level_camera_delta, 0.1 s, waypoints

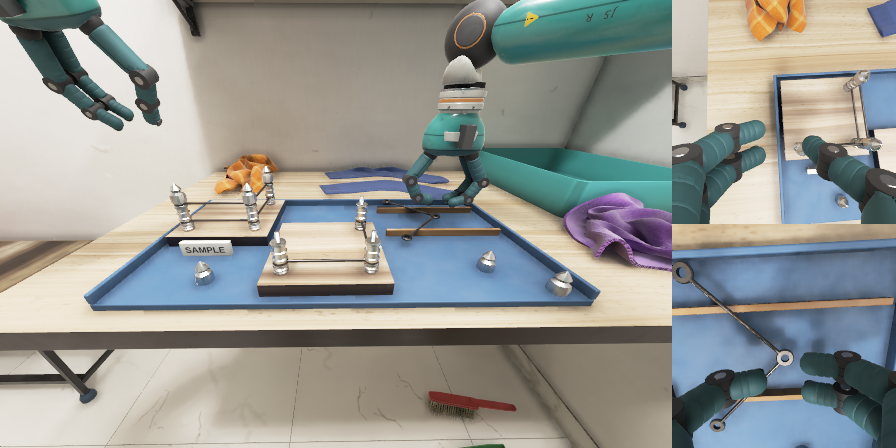R 181 154 371, 0 100 0, 100 0 2, 23, tips 0 -21 129, 12 19 131, -12 20 131. L -263 7 324, 4 89 45, 99 0 -10, 29, tips 0 23 145, 12 -23 147, -12 -22 146. Base. Head -1 28. Camera 202, 0 46 89, 100 0 0

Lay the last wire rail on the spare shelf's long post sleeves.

R500516501501499500501t500499500i500500500m500500500 L501500500500500500500t500500500i500500500m500500501 B500500500 E500499
